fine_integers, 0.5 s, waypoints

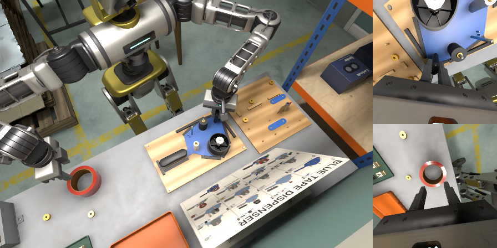R 264 -406 1005, 0 0 -100, -96 29 0, 44. L 377 122 921, -2 -2 -100, -76 -65 3, 15. Base. Camera 653 -209 1659, -38 26 -89, 61 79 -3
26424,-40553,100466,-18742,25211,-31,4408,37666,12156,92072,28283,-13118,-157,1528,0,0,0

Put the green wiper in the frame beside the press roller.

26424,-40555,100465,-18742,25212,-32,4408,37686,12146,90742,28282,-13122,-113,988,-3,-3,-2
